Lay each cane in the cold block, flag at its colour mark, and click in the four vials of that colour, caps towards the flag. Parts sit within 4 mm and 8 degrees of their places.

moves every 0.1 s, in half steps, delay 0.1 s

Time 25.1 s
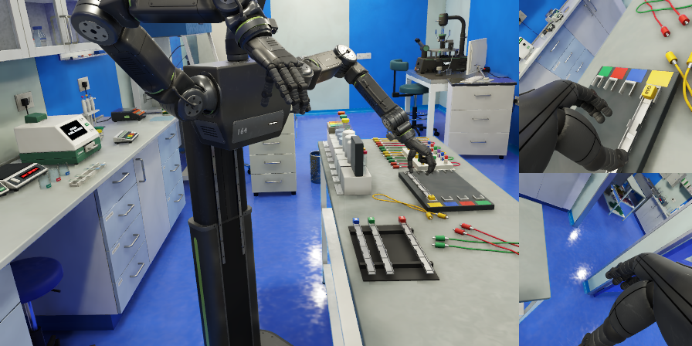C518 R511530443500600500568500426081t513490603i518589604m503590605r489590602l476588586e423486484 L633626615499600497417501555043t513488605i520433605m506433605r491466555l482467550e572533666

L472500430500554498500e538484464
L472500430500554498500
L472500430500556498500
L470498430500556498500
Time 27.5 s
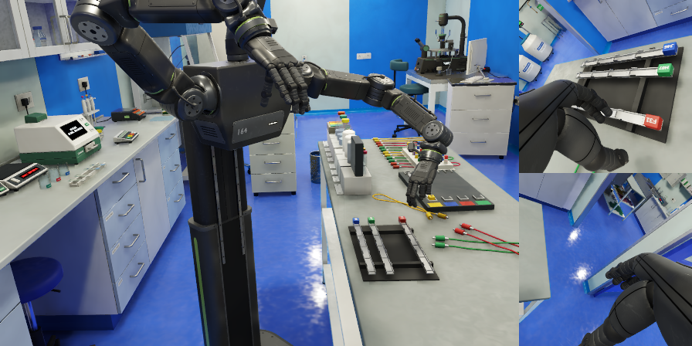C518 R511530443500600500568500426081t513490603i518589604m503590605r489590602l476588586e423486484 L610626551503600501571498571043t513488605i520433605m506433605r491466555l482467550e597555630

L472498432502554498500e516518404
L472498432502556498500
L472498432502556498500
L472498432502556498500e504506394
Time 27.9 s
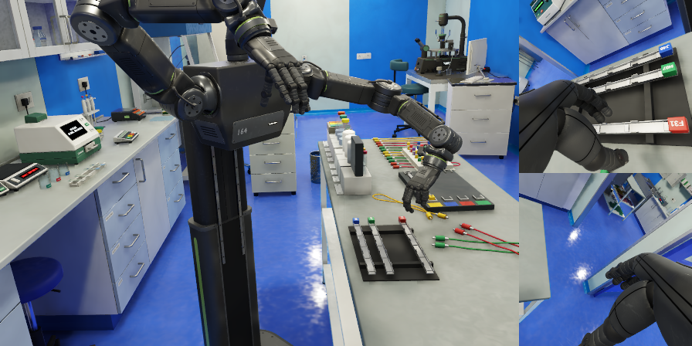C518 R511530443500600500568500426081t513490603i518589604m503590605r489590602l476588586e423487484 L605626539504600501590496544043t513488605i520433605m506433605r491466555l482467550e600559612

L472500432500556498500e502492390
L470502432500556498500e500482380
L472510434500554498500e492482380
L474522438502554498500e482486376
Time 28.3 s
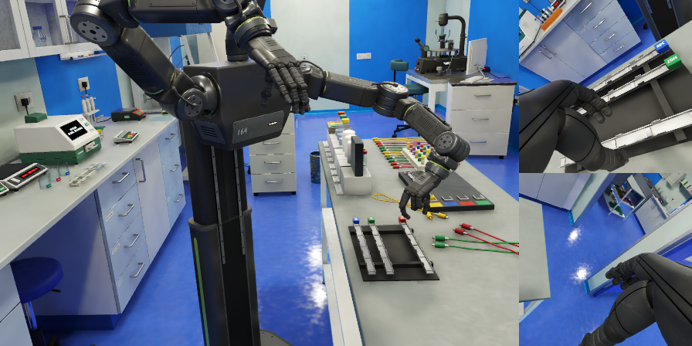C518 R511530443500600500568500426081t513490603i518589604m503590605r489590602l476588586e423487484 L601627529504600500599496516043t513488605i520433605m506433605r491466555l482467550e600558596

L480544450502546498500e474496386
L486566468500534498500e472508400
L492566484e474514432
L496546494
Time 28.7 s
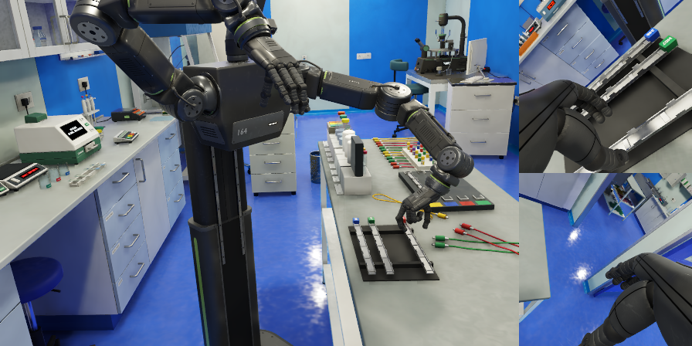C518 R511530442500600500568500426081t513490603i518589604m503590605r489590602l476588586e423487484 L599634522505600500600495496043t513488605i520433605m506433605r491466555l482467550e598557583

L498522500
hold
hold
hold
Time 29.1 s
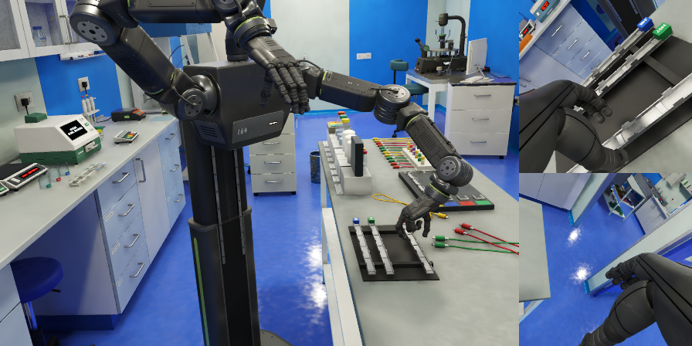C518 R511530443500600500568500426081t513490603i518589604m503590605r489590602l476588586e423486484 L599638522505600499600495494043t513488605i520433605m506433605r491466555l482467550e596559578

hold
hold
hold
L500498504
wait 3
L500516504t500497500i500503500m500504500
L500530504t500491500i500509500m500509500
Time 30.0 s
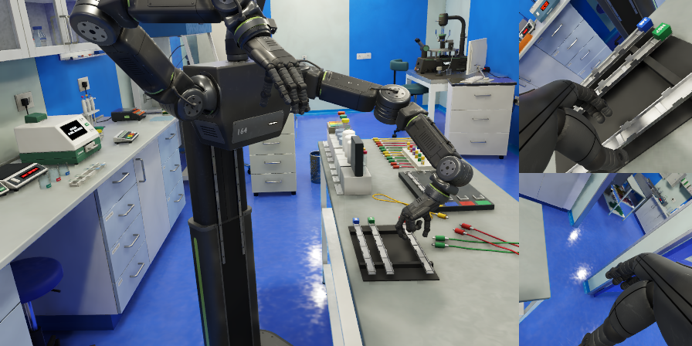C518 R511530443500600500568500426081t513490603i518589604m503590605r489590602l476588586e423486484 L599638522505600499600495494042t513488605i520433605m506434605r491466555l482467550e596559578

L498538504t500488500i500512500m500512500
L498532502t500488500i500512500m500512500
L498520502t500497499i500501500m500502499
Lt500493498i500503499m499504498r500500498l500500498
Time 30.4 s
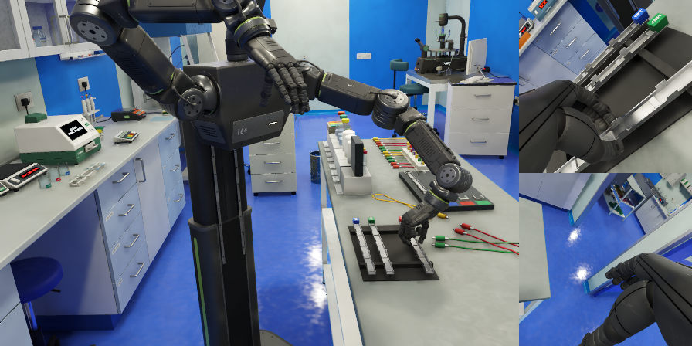C518 R511530443500600500568500426081t513490603i518589604m503590605r489590602l476588586e423486484 L599643522505600499600495494017t513476605i520446605m506446605r491466555l482467550e594562577

Lt500500499i500501500m500501500r500501500l500501500
Lt500496500i500504500m500503500
Lt500492498i499504499m500505499r500500498l500500498
Lt501490497i499505498m500505498l501500498
Lt501490497m500505498
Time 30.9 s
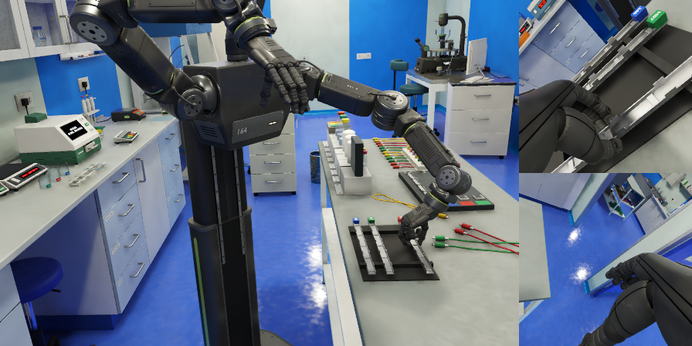C518 R511530443500600500568500426081t513490603i518589604m503590605r489590602l476588586e423486484 L599644522505600499600495494015t513474604i520447605m505447605r491467554l482467549e594563577

Li500504499r500500498l501499498
L500496502r500500498l501500498
L500476502r500500498
L500452504500496500500m499505498r500500498l500500498
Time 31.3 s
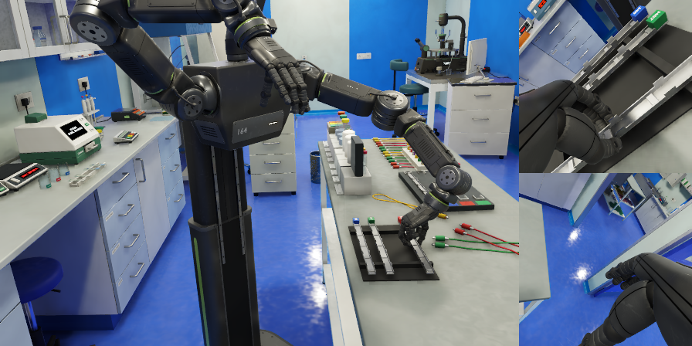C518 R511530443500600500568500426081t513490603i518589604m503590605r489590602l476588586e423486484 L599644522505600499600495494014t513474604i520447605m506447605r492466551l483467546e594563577

L504434512500484500500
L512428524500468500500r500499498l500500498e534450560
L522440540500456502500
L530456552498450502500
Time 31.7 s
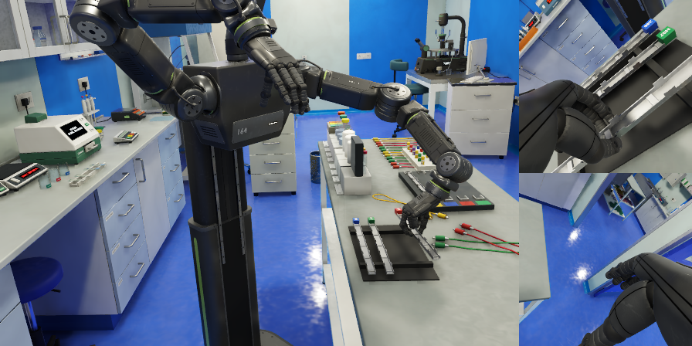C518 R511530443500600500568500426081t513490603i518589604m503590605r489590602l476588586e423486484 L601634524506600500600494506014t513474604i520447605m505448605r492466549l482467544e599556585

L534476562498446502500
L536488564498446502500r500499499l500499499
L538494566500446502500
L538496568500446502500
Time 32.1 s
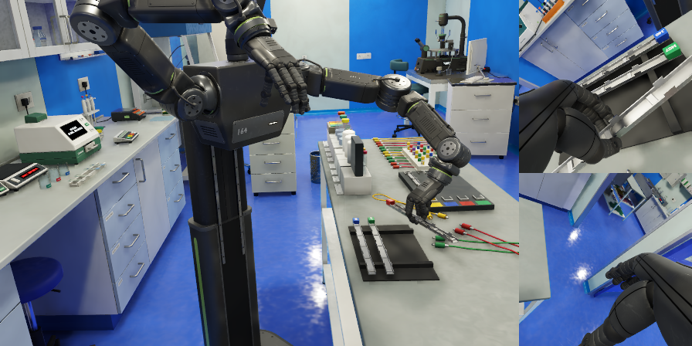C518 R511530443500600500568500426081t513490603i518589604m503590605r489590602l476588586e423486484 L605631532505600500595495531014t513474604i520447605m505448605r492465548l482467543e601553596

L538498568500446500500e504486582
L538498568498446500500r500499499l500499500e500484582
L538498566498446500500
L538498566498446500500
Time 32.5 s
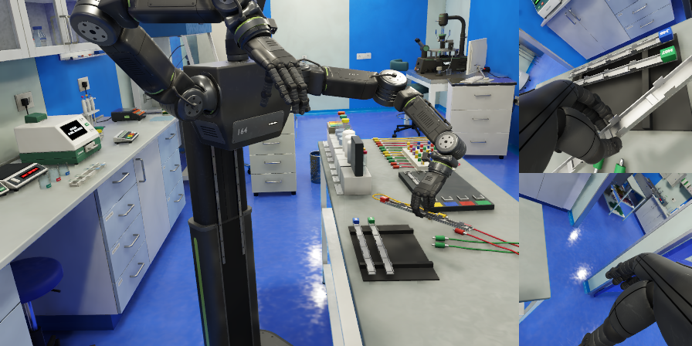C518 R511530443500600500568500426081t513490603i518589604m503590605r489590602l476588586e423486484 L612631544504600501580496559014t513474604i520447605m505448605r492464547l482466543e602551613

L538500566498446500500
L538500566498446502500
L538498566498446502500
L538498566498446500500
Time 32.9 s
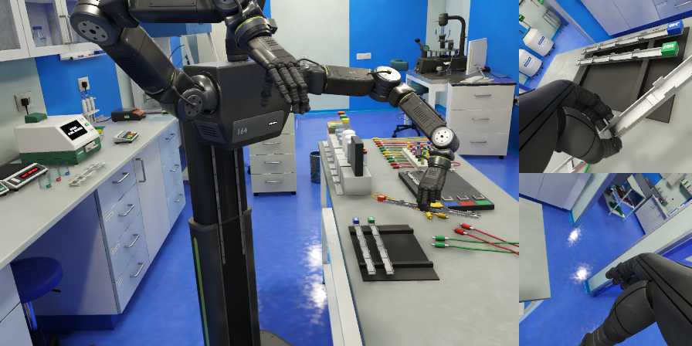C518 R511530443500600500568500426081t513490603i518589604m503590605r489590602l476588586e423486484 L618631554503600501560497580014t513474604i520447605m505448605r492464547l482465543e600549625

L538498566500444500500
L536498568500446500500
L538498566500446500500
L538498566498446500500
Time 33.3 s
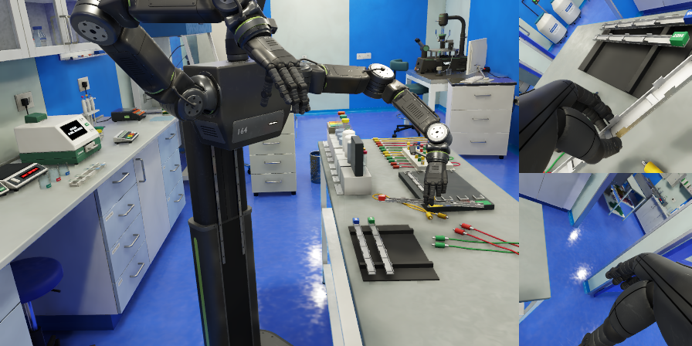C518 R511530443500600500568500426081t513490603i518589604m503590605r489590602l476588586e423486484 L624631564502600502535497594014t513474604i520447605m505448605r492464547l482465543e597548635

L538498566498446500500
L538498566498446500500
L536498566498446500500
L538498566498446500500
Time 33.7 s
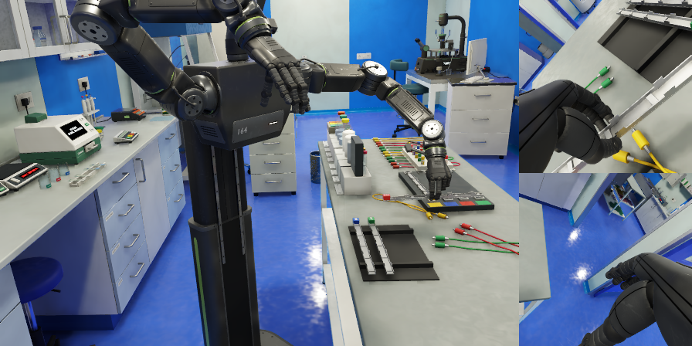C518 R511530443500600500568500426081t513490603i518589604m503590605r489590602l476588586e423486484 L630631574502600501507498600014t513474604i520447605m505448605r492464547l482465543e593546643

L538498566500446500500
L538498566500444500500
L538498566500446500500
L536498566498446500500
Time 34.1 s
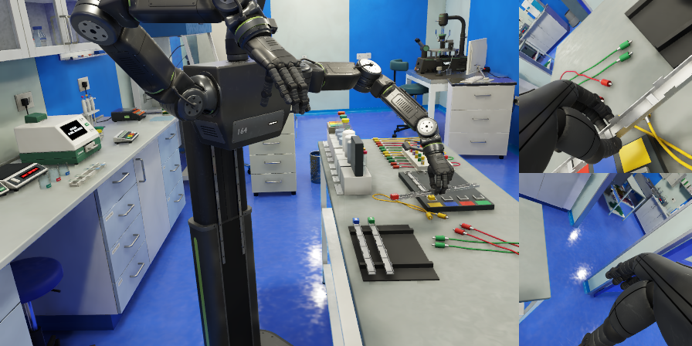C518 R511530443500600500568500426081t513490603i518589604m503590605r489590602l476588586e423486484 L636631584501600501478499598014t513474604i520447605m505448605r492464547l482465543e590544648

L536498566498446500500
L536498566498446500500
L538498566500446500500
L538498566500446500500
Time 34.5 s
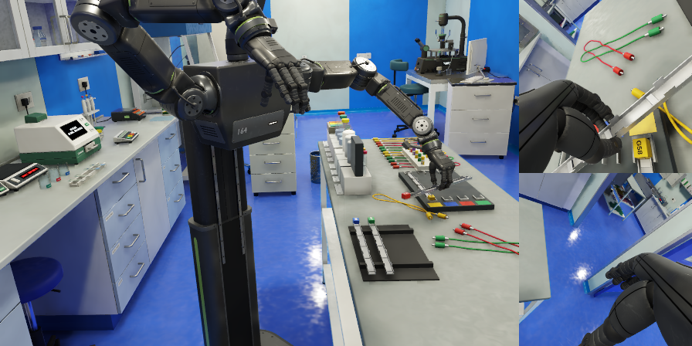C518 R511530443500600500568500426081t513490603i518589604m503590605r489590602l476588586e423486484 L641631592500600501454499589014t513474604i520447605m505448605r492464547l482465543e587543652

L538498566500446498500
L538498566498444498500
L538498566498444500500
L538498564498444500500
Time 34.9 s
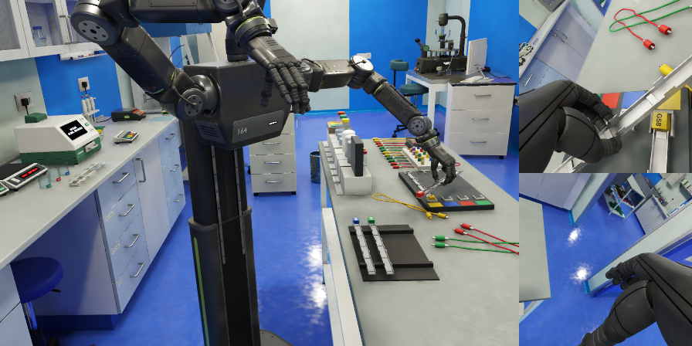C518 R511530443500600500568500426081t513490603i518589604m503590605r489590602l476588586e423486484 L648631602500600500431500572014t513474604i520447605m505448605r492464547l482465543e585542655

L538498566498446500500
L538498566498446500500
L538498566498446500500
L538498566500444500500
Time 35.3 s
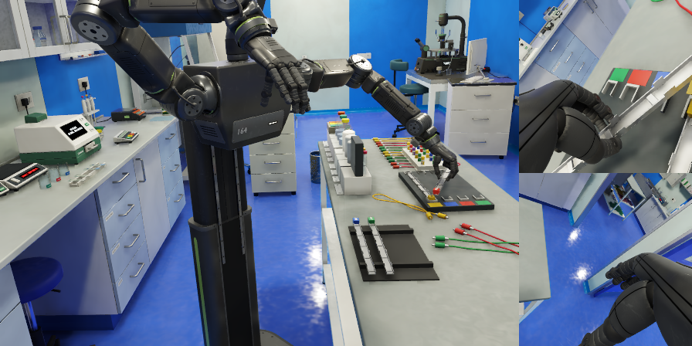C518 R511530443500600500568500426081t513490603i518589604m503590605r489590602l476588586e423486484 L654631613499600499412500547014t513474604i520447605m505448605r492464547l482465543e584542656

L538498566500444500500t500491498m500506498
L538500566500444498500
L538510564498446498500
L534524560498450498500
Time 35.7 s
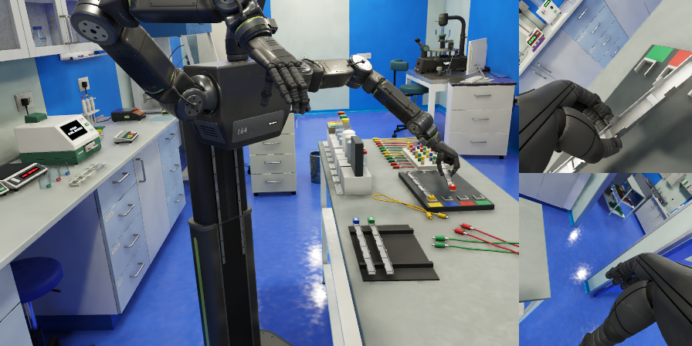C518 R511530443500600500568500426081t513490603i518589604m503590605r489590602l476588586e423486484 L660631622499600499403500523014t513474604i520447605m505448605r492464547l482465543e584542656

L524538544500462500500
L514546526
L504536512
hold
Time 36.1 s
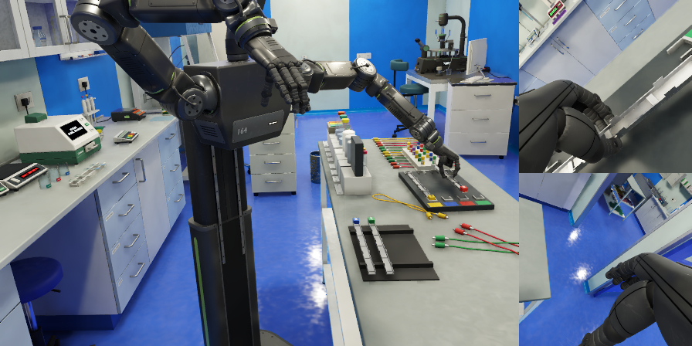C518 R511530443500600500568500426081t513490603i518589604m503590605r489590602l476588586e423486484 L664638629499600498400499503014t513474604i520447605m505448605r492464547l482465543e587545651

L498508500
hold
hold
hold
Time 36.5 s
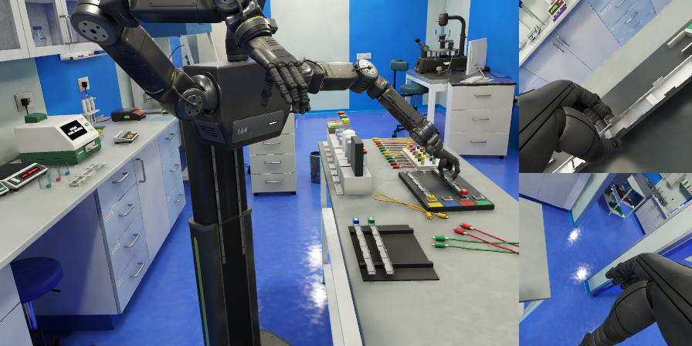C518 R511530443500600500568500426081t513490603i518589604m503590605r489590602l476588586e423486484 L664639629500600499400500503014t513474604i520447605m505448605r492464547l482465543e588546650

hold
hold
hold
L496496498
hold
hold
L498496500
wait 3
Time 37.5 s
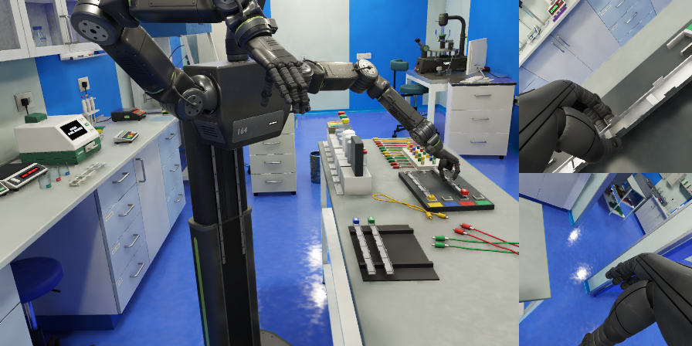C518 R511530443500600500568500426081t513490603i518589604m503590605r489590602l476588586e423486484 L664639629500600499400500503014t513474604i520447605m505448605r492464547l482465543e588546651

L496502500502502500500
L494504502504504498500
hold
L496502500
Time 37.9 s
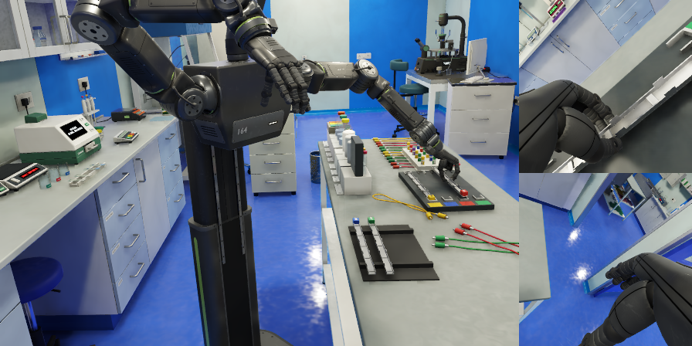C518 R511530443500600500568500426081t513490603i518589604m503590605r489590602l476588586e423486484 L664640629500600500400500504014t513474604i520447605m505448605r492464547l482465543e588546650

L496500500500502500500
hold
hold
hold
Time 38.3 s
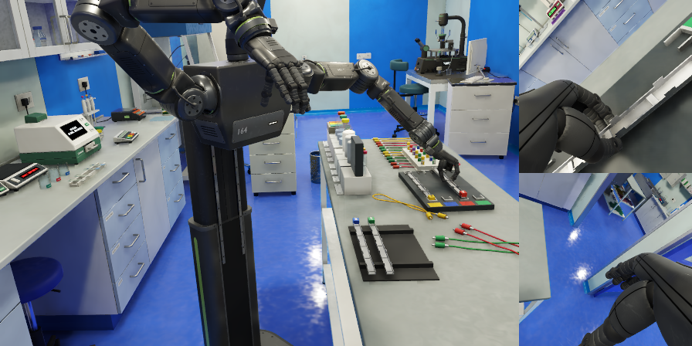C518 R511530443500600500568500426081t513490603i518589604m503590605r489590602l476588586e423486484 L663640629500600500400500505014t513474604i520447605m505448605r492464547l482465543e588546650

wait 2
L498498500502502500500
L498502500
L498506498504500500500
L496506496502500500500
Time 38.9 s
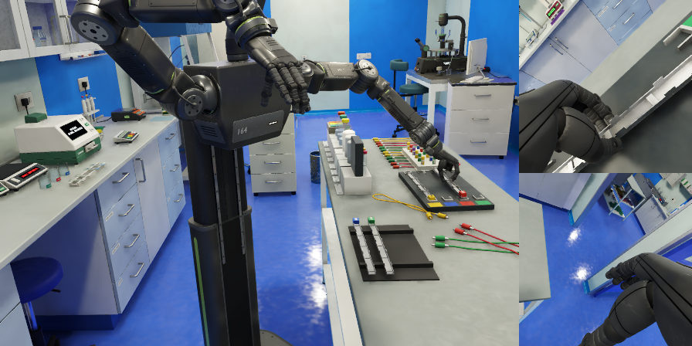C518 R511530443500600500568500426081t513490603i518589604m503590605r489590602l476588586e423486484 L663640629500600501400500506014t513474604i520447605m505448605r492464547l482465543e588546650

L496506494
L496504494496500500500
L498504496494500500500
L498504500
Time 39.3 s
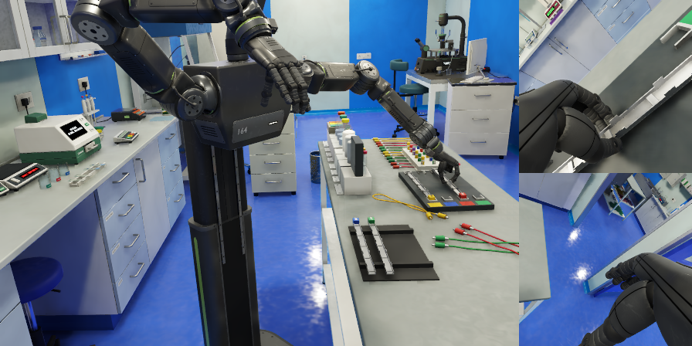C518 R511530443500600500568500426081t513490603i518589604m503590605r489590602l476588586e423486484 L663641628500600501400500506014t513474604i520447605m505448605r492464547l482465543e589547649

L498502500496500498500
hold
hold
hold
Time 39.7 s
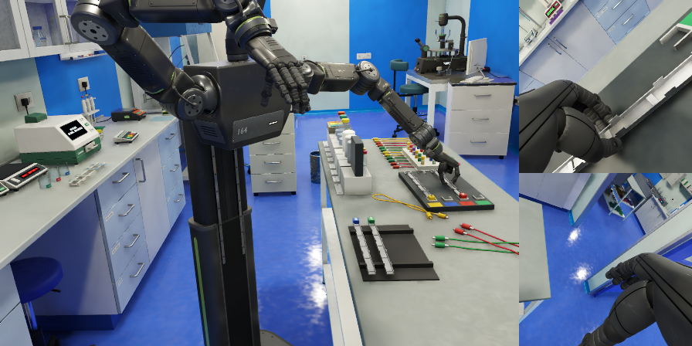C518 R511530443500600500568500426081t513490603i518589604m503590605r489590602l476588586e423486484 L663642628500600499400500506014t513474604i520447605m505448605r492464547l482465543e589547649

hold
L496498502t500493498i499502500m500504499
L498500504498500500500t500497500i500501500m500501500
Lt500501500i500499500m500499500
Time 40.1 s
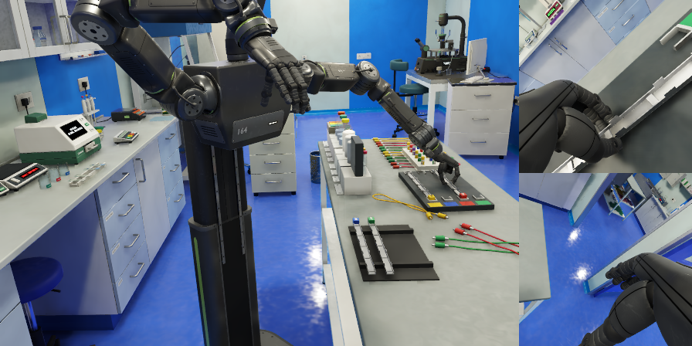C518 R511530443500600500568500426081t513490603i518589604m503590605r489590602l476588586e423486484 L663642628500600498400500506015t513474604i520447605m505448605r492464547l482465543e589547649

L498500502t500501500
Lt500502500i500498500m500498500
Lt500503500i500497500m500498500
Lt500507500i500494500m500493500r500501501l500500501
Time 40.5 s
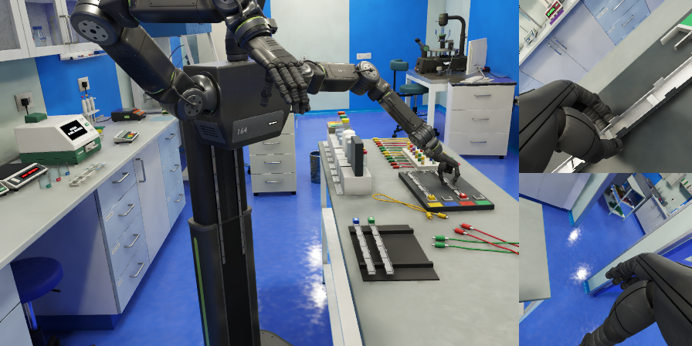C518 R511530443500600500568500426081t513490603i518589604m503590605r489590602l476588586e423486484 L664642628500600498400500506018t513476604i520445605m505446605r492464547l482465543e589547649

Lt500511500i500492500m500489500r500502503l501502502
Lt500512500m500489500r500502505l500501504
Lt499510500m500491500l500501503
Lt499502500i500501500m500495500r500500506l500500505
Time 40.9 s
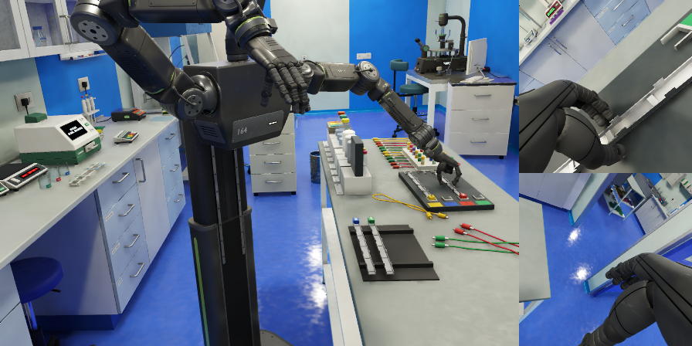C518 R511530443500600500568500426081t513490603i518589604m503590605r489590602l476588586e423486484 L663642628500600498400500506035t513484604i520438605m505437605r492466550l482467545e589547649

L496476500500502500500t500497500i500501500m500499500
L496440500500508500500t500490499i500503500m500504500r500500502l501500502
L492416494500520500500t501486498i500504499m500507499r500500498l500500498
L482410482500536500500l501500498
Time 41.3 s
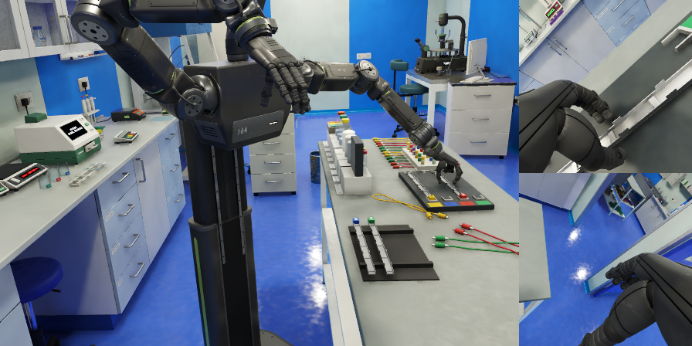C518 R511530443500600500568500426081t513490603i518589604m503590605r489590602l476588586e423486484 L664640628500600498400500507036t513484604i520438605m505434605r492466555l482467550e588546651

L468426468500546500500t500502501i500500501m500503501r500500501l500500501
L458446452500552500500t500503501i500500501m500500501
L450466442500554500500t499506501i500499500m500501501
L444482436498556500500
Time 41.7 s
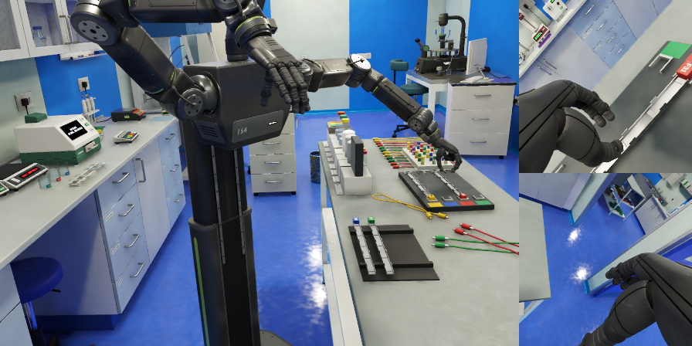C518 R511530443500600500568500426081t513490603i518589604m503590605r489590602l476588586e423486484 L660628625500600498404500526027t513479604i520440606m505439605r492466555l482467549e583541657

L442490432498556500500i500499500
L440496432498556500500
L440496432500556498500
L438498432500556498500
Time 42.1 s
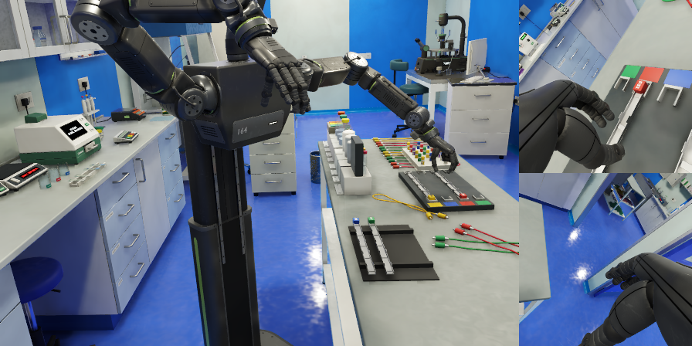C518 R511530443500600500568500426081t513490603i518589604m503590605r489590602l476588586e423486484 L651626614499600498417500556029t512481604i520440605m505440605r492466556l482467550e581539659

L440498432500556498500
L440498432498556500500
L440498432498558500500
L440498432498558500500
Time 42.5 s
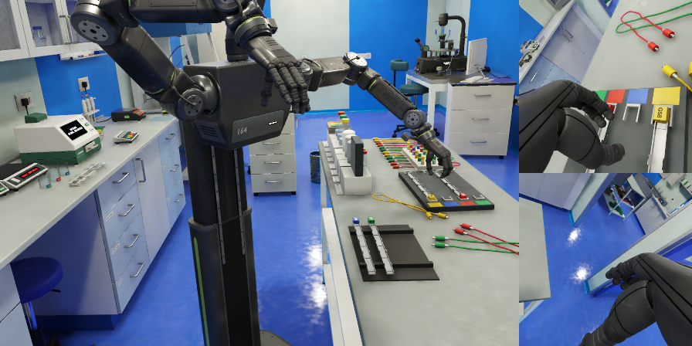C518 R511530443500600500568500426081t513490603i518589604m503590605r489590602l476588586e423486484 L643626603499600499437501577029t512481604i520440605m505440605r492466556l482467550e581540659

L440498432500556500500
L440496432500556500500
L440496434500556500500
L442498434500556500500
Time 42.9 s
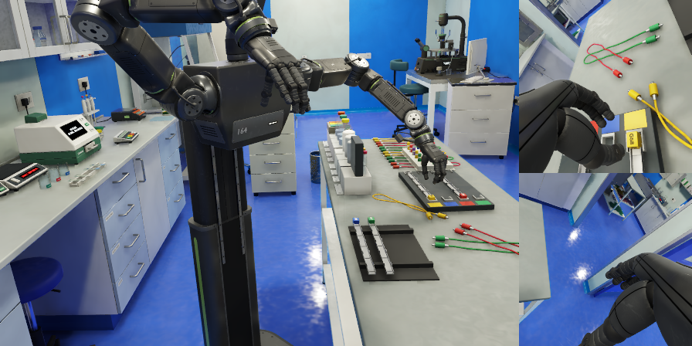C518 R511530443500600500568500426081t513490603i518589604m503590605r489590602l476588586e423486484 L635626594499600499459501591029t512481604i520440605m505440605r492466556l482467550e582540658

L442498434500556500500
L442498434498556500500
L442498432498556500500
L440498432498556500500
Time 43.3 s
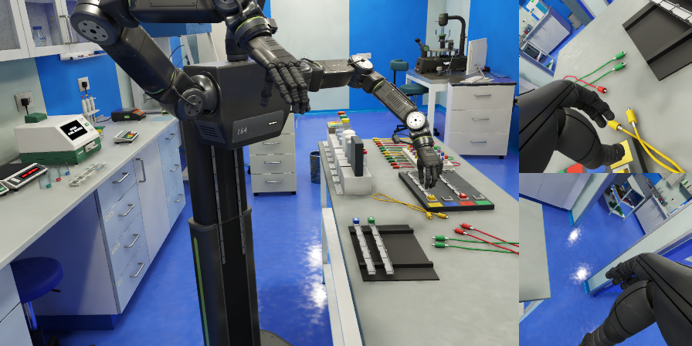C518 R511530443500600500568500426081t513490603i518589604m503590605r489590602l476588586e423486484 L626626584499600499487501599029t512481604i520440605m505440605r492466556l482467550e585542654

L440498434500554500500
L440498434500554500500
L442498434500554500500
L442498434500556500500e534508446
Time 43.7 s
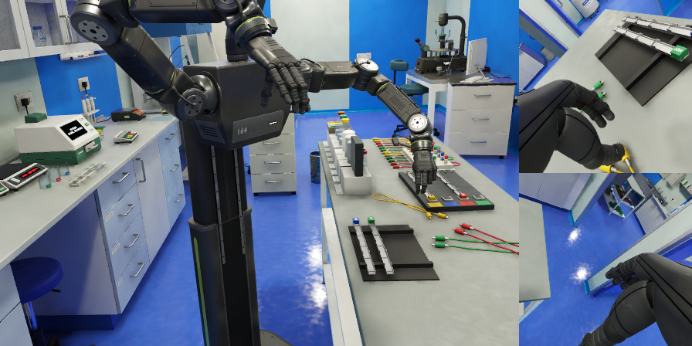C518 R511530443500600500568500426081t513490603i518589604m503590605r489590602l476588586e423486484 L617626572499600499520501598029t512481604i520440605m505440605r492466556l482467550e590544647

L442498434500556500500
L442498434500556500500
L442498434500554500500
L442498434500554500500
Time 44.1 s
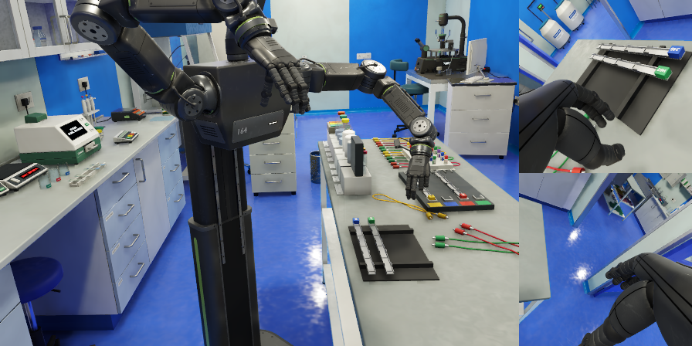C518 R511530443500600500568500426081t513490603i518589604m503590605r489590602l476588586e423486484 L609626563499600500545501589029t512481604i520440605m505440605r492466556l482467550e594545641

L440498434500554500500
L440498434498556500500
L440498434498556500500
L442498434498556500500e522510412
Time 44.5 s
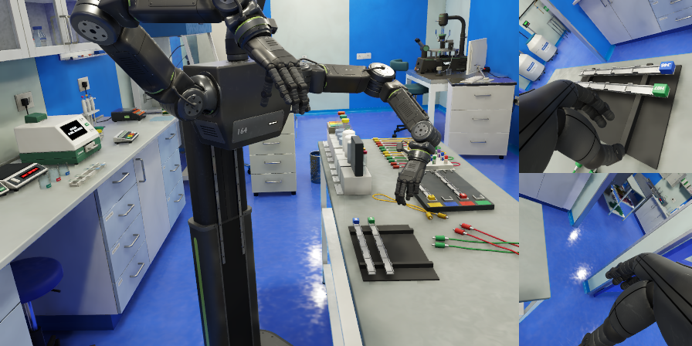C518 R511530443500600500568500426081t513490603i518589604m503590605r489590602l476588586e423486484 L600626552499600500571501570029t512481604i520440605m505440605r492466556l482467550e599548627

L442498434500554498500
L442498434500554498500
L442498436500554498500
L442498434500556500500
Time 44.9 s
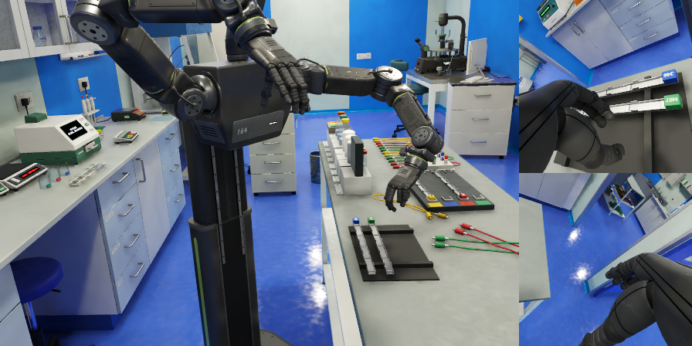C518 R511530443500600500568500426081t513490603i518589604m503590605r489590602l476588586e423486484 L591626542500600500588500547029t512481604i520440605m505440605r492466556l482467550e602550613

L442500434500556500500
L440502434500556500500e494514394
L442510436500554500500e488514390
L444524438498554500500e480522388
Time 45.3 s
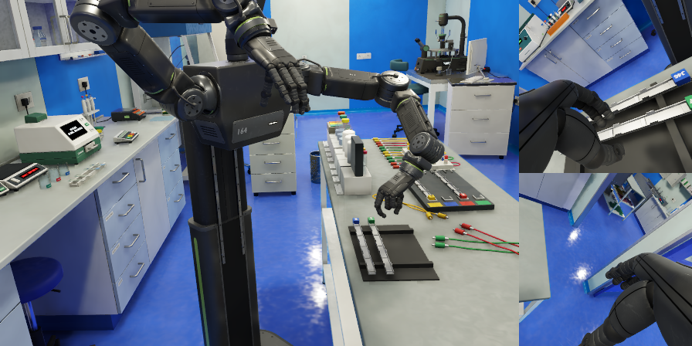C518 R511530443500600500568500426081t513490603i518589604m503590605r489590602l476588586e423486484 L583626531500600500598500519029t512481604i520440605m505440605r492466556l482467550e602552598

L456546452498546500500e476532402
L470568468500532500500
L482568486
L492548496500508498500
